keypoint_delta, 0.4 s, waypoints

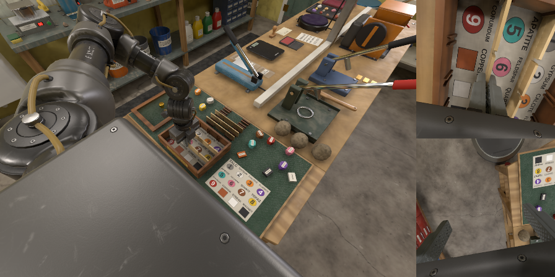R 340 266 -7, 0 100 0, -74 0 67, 110. L -89 628 413, 0 100 0, 70 0 71, 3. Base. Head 42 55. Camera 681, 0 82 57, 100 0 0

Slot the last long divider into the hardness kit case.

R500500500 L500510500497500498503500504 B500500500
